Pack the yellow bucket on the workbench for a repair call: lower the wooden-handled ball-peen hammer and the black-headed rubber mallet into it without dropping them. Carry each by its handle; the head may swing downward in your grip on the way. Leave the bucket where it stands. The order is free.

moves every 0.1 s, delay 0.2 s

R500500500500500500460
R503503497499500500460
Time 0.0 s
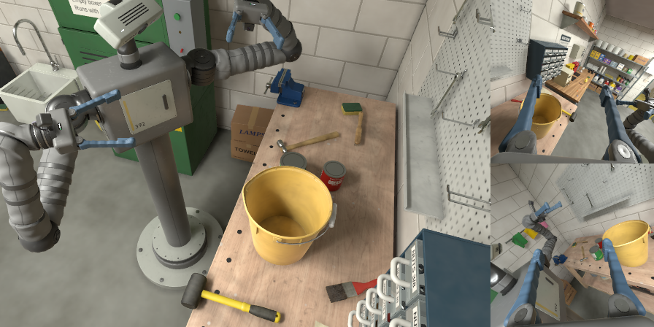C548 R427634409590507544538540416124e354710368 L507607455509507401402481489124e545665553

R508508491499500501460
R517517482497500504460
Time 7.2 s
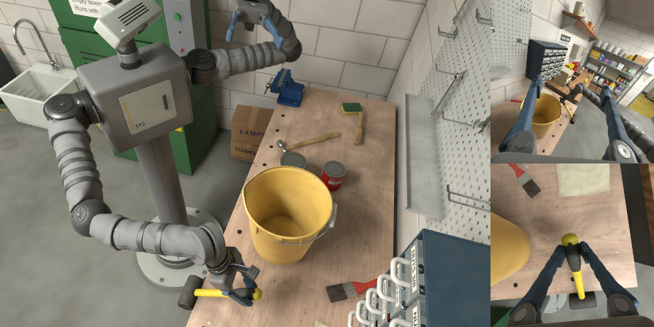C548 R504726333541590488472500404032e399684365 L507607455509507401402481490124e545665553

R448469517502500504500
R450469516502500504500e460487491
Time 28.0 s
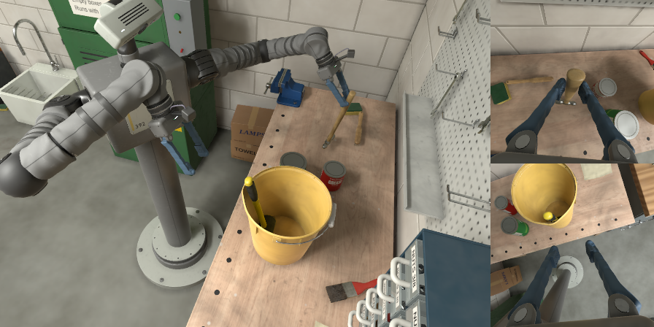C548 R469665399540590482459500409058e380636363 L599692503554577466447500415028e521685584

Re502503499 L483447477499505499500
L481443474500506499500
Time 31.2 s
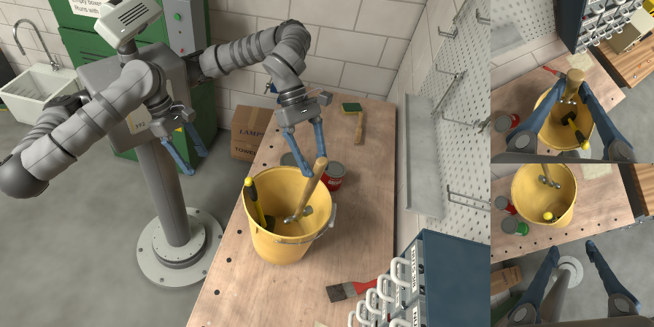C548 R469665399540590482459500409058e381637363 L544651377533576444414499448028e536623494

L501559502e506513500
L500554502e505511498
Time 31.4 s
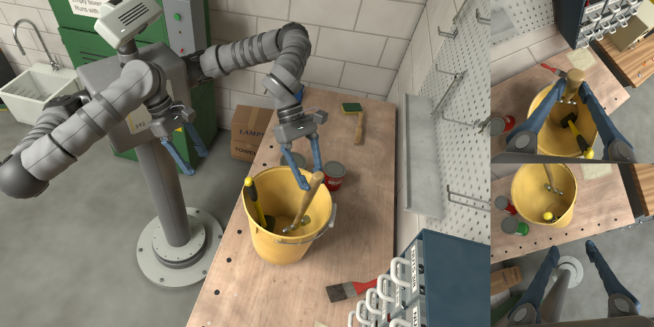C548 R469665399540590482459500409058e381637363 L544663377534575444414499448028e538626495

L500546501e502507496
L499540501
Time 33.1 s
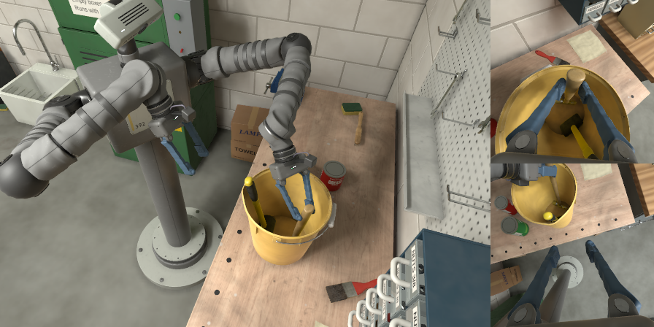C548 R469665399540590482459500409058e381637363 L544697378533576444414500448028e541633494

L500505500e500501499
L500506501e500502499
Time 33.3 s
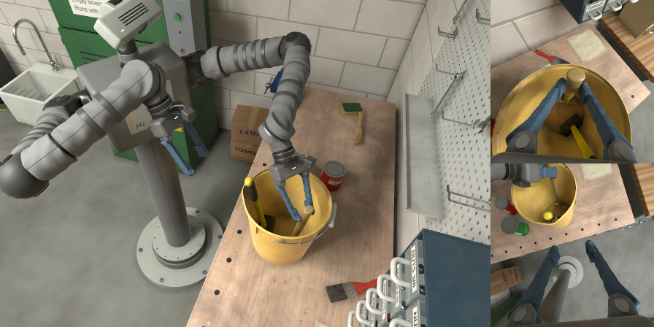C548 R469665399540590482459500409058e381637363 L544698378533576444414500448028e541632494

L500506501
L500506501
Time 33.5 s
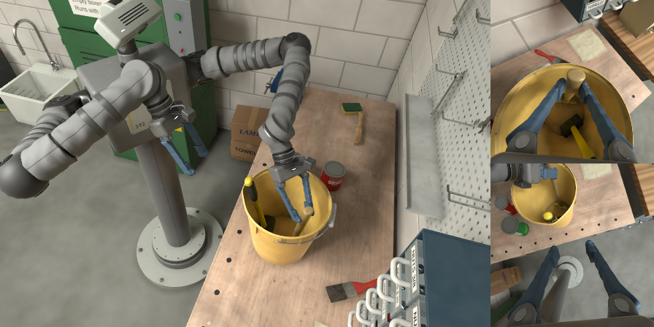C548 R469665399540590482459500409058e381637363 L544699377533576444414500448028e541632494

L500506500
L500499500
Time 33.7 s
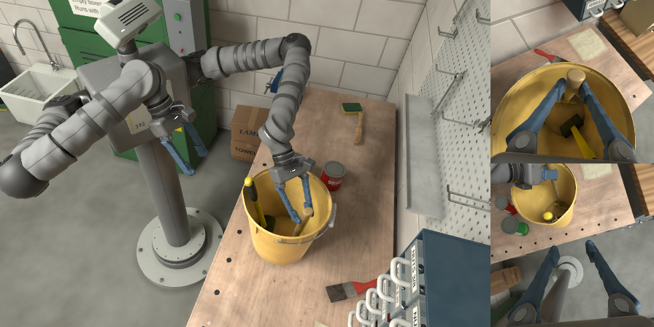C548 R469665399540590482459500409058e381637363 L544700378533576444414500448028e541633493

hold
hold
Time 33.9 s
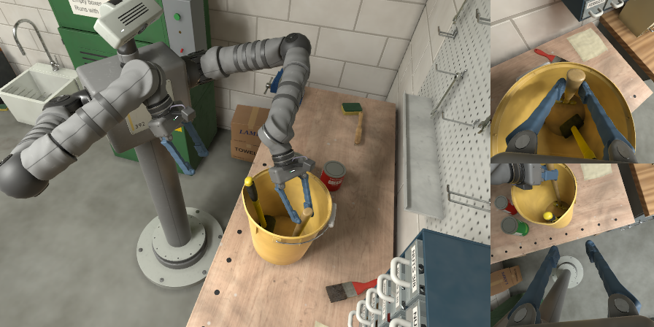C548 R469665399540590482459500409058e381637363 L544700377534576445414500448028e541633493

hold
hold
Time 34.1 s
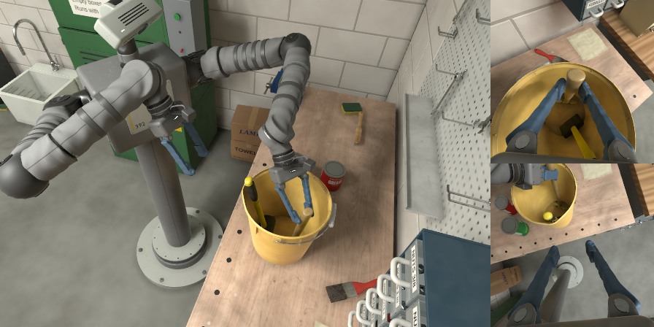C548 R469665399540590482459500409058e381637363 L544700377533576445414500448028e541633493

hold
L503500495502500501500
L506502490504500502500
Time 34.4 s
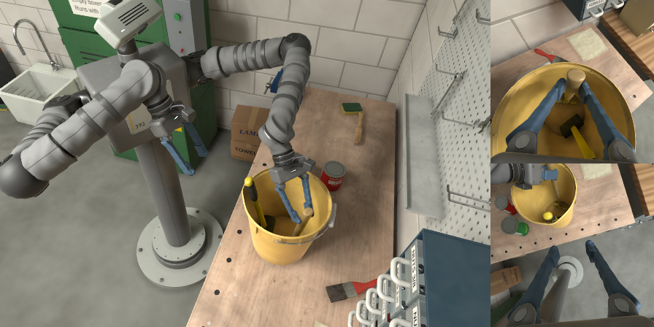C548 R469665399540590482459500409058e381637363 L544700377533576445414500448028e541633493

L508503485
L508503485
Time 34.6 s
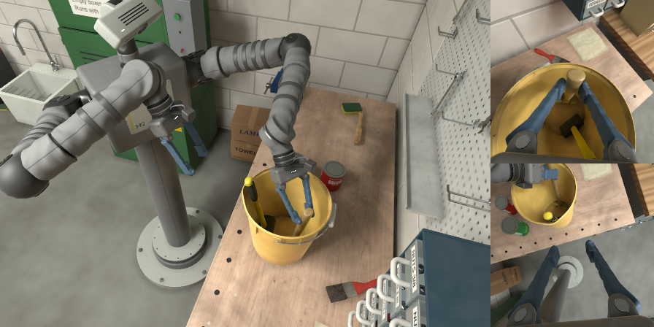C548 R469665399540590482459500409058e381637363 L544700377533577446414500448028e541633493

L506503489
hold
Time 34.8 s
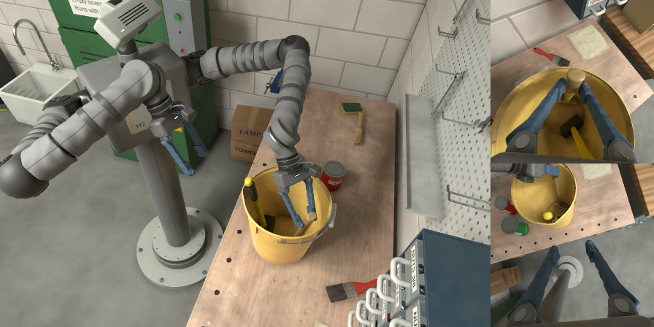C548 R469665399540590482459500409058e381637363 L546700374531580448414500448028e539633489

hold
L501502500
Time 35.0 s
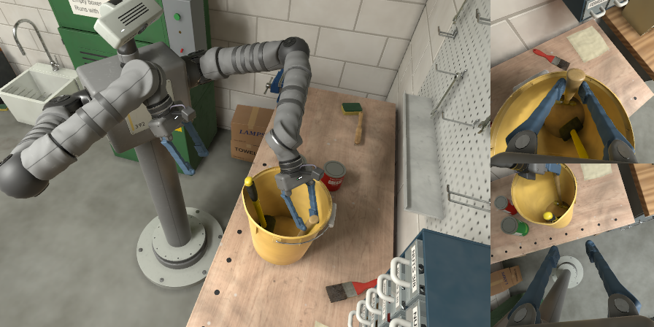C548 R469665399540590482459500409058e381637363 L547700372531579448414500448028e539633487

hold
L500499500500500500500
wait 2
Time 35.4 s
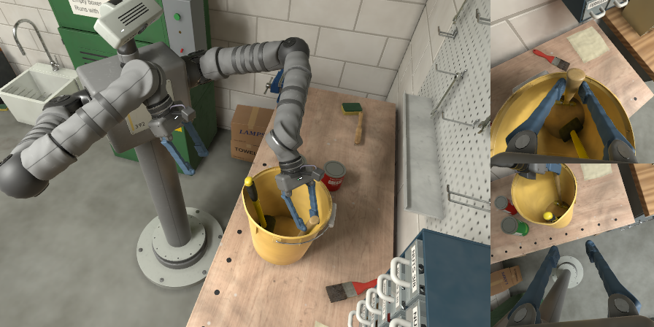C548 R469665399540590482459500409058e381637363 L547700372531579448414500448028e539633487

hold
L500500500500500500527
hold
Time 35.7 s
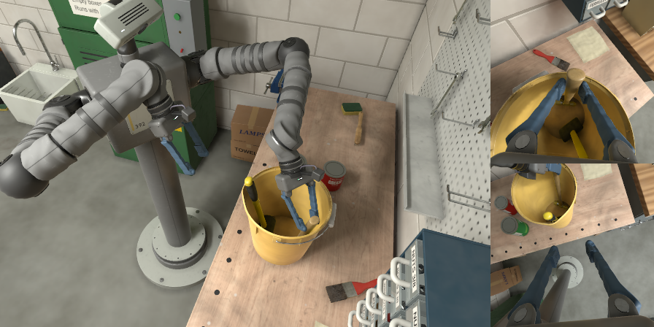C548 R469665399540590482459500409058e381637363 L547700372532579448414500448028e539633487

hold
hold
hold
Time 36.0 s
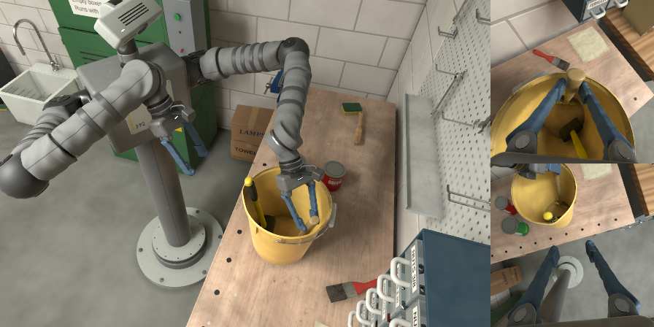C548 R469665399540590482459500409058e381637363 L547700372531579448414500448028e539633487

hold
hold
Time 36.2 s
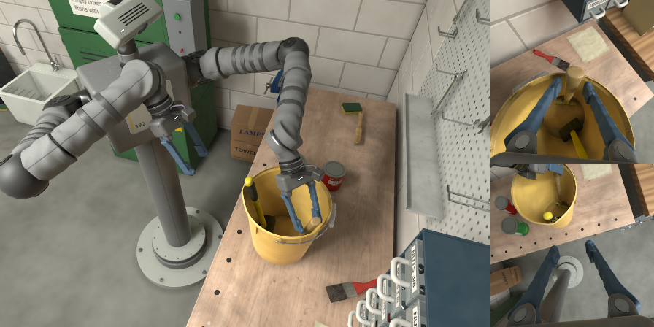C548 R469665399540590482459500409058e381637363 L547700372531579448414500448056e539633487

hold
L498494505499500500500
L495487511
L490473520
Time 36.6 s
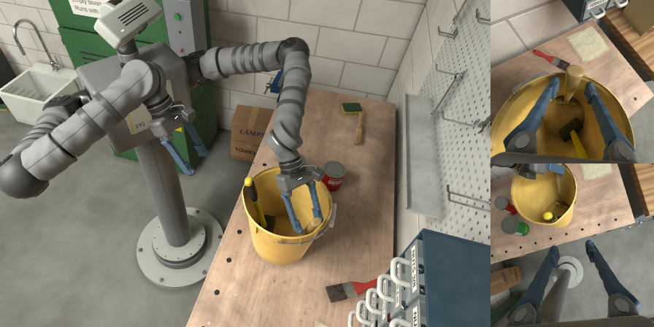C548 R469665399540590482459500409058e381637363 L547700372532579448414500448055e539633487

L486463527
L483455534e499476532
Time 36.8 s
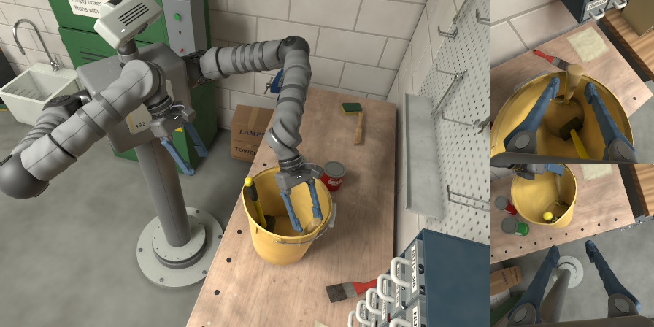C548 R469665399540590482459500409058e381637363 L546699373532579447414500448055e539632489

L483453539502499501500e498476535
L485454544503498501500e497477536
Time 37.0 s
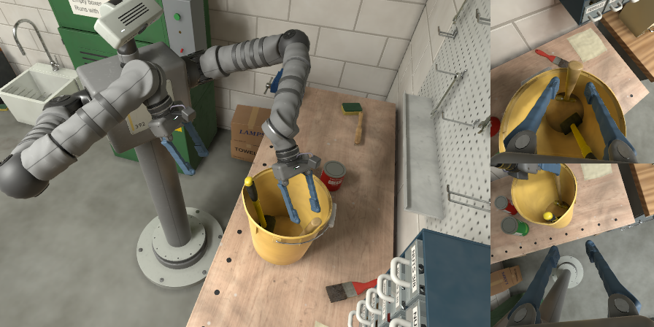C548 R469665399540590482459500409058e381637363 L544692378532579447414500448055e539628493

L486457548504496502500
L488460552505495503500
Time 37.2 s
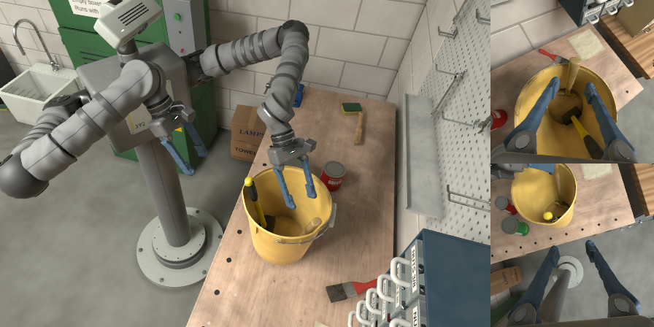C548 R469665399540590482459500409058e381637363 L540684384532579447415500448055e538624500

L490462554506495504500
L491463556507495504500e493485539
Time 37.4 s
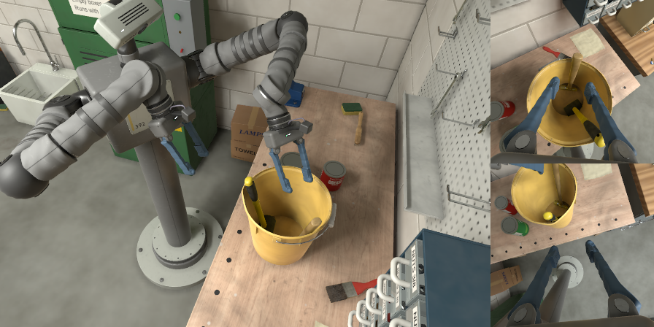C548 R469665399540590482459500409058e381637363 L538676393532580449416500446055e537620507

L491464556507495504500
L491465555507495504500
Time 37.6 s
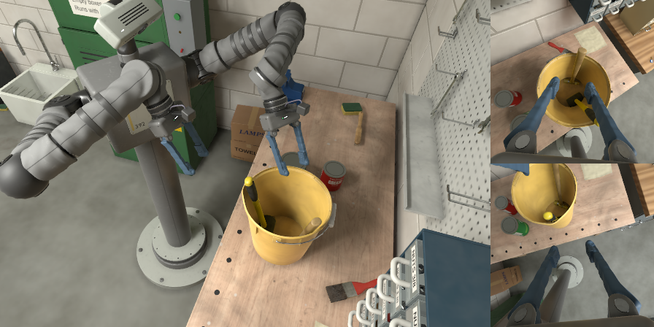C548 R469665399540590482459500409058e381637363 L535669402532582452417500444055e536616514

L491467553506495504500
L492470547505496503500
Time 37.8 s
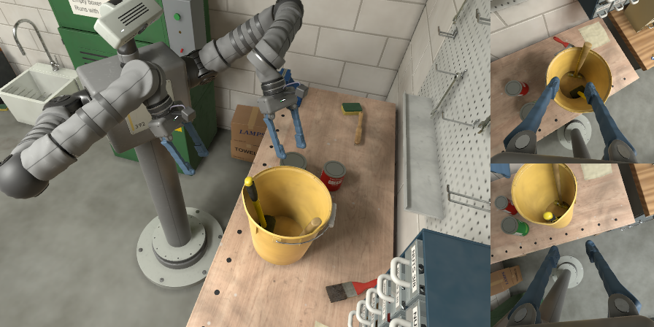C548 R469665399540590482459500409058e381637363 L533663412531584456419500441055e535614521

L494475540504497503500e494496526
L495481530503498502500e496498518
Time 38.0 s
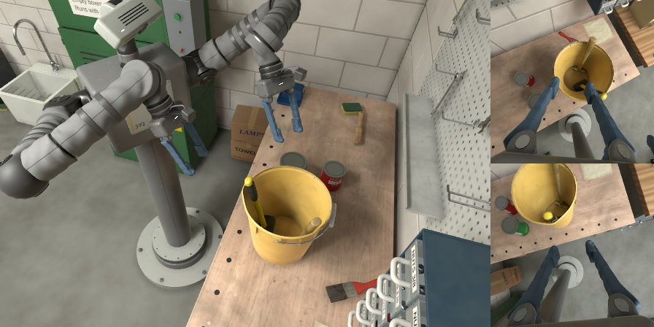C548 R469665399540590482459500409058e381637363 L531656422530586460421500439055e533612528

L497487521
L498492512
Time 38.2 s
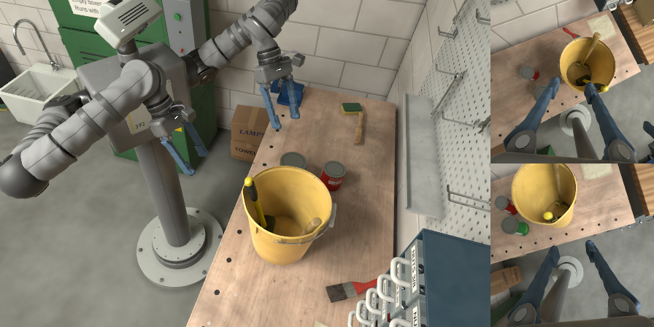C548 R469665399540590482459500409058e381637363 L530652429530588462422500437055e531611533

L499496505501499500500
hold
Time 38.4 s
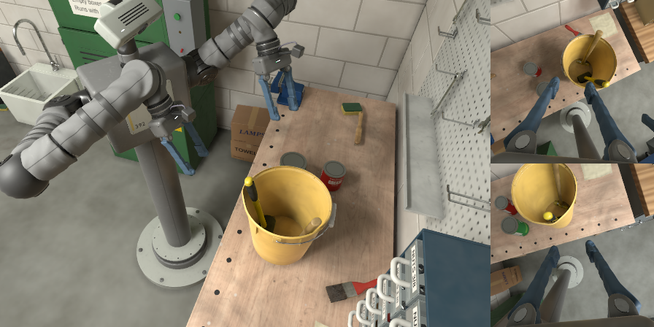C548 R469665399540590482459500409058e381637363 L529649434529588463423499437055e531611536

hold
hold
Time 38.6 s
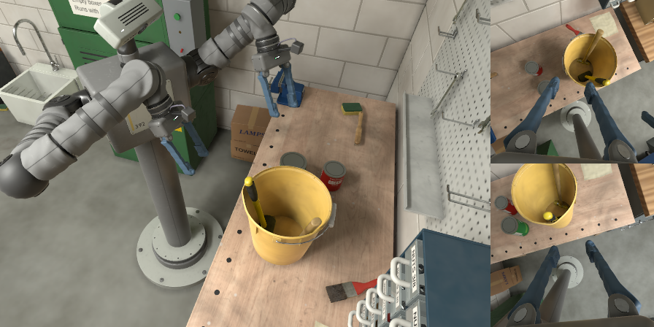C548 R469665399540590482459500409058e381637363 L529648435529589464423500437055e530611537

hold
hold
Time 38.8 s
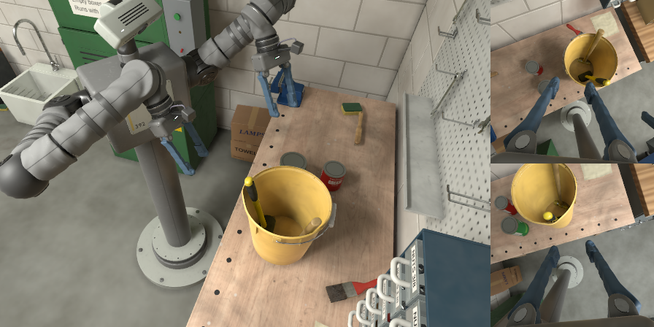C548 R469665399540590482459500409058e381637363 L529648435529589464423500436055e530610537

hold
hold
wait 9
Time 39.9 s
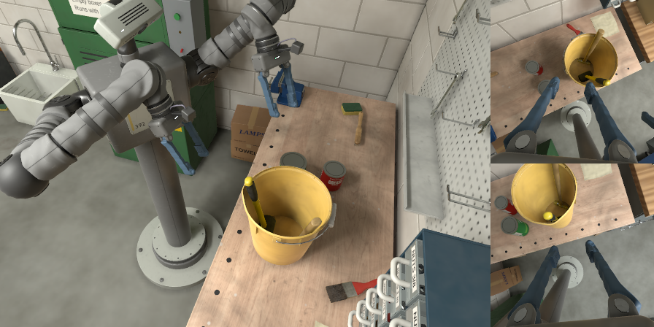C548 R469665399540590482459500409058e381637363 L529648435529589464423500436055e530610537

done
